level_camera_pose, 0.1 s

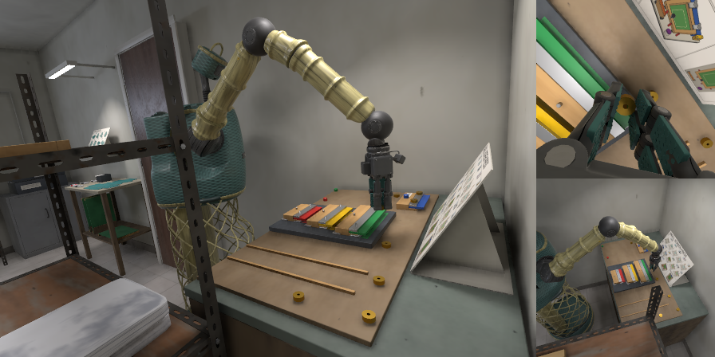R 313 274 814, 1 100 -1, -6 -1 -100, 21. Camera 404, -2 19 98, 99 12 0
R578569453501600499494499400021

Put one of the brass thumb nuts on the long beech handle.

R573569454501600500532499405000
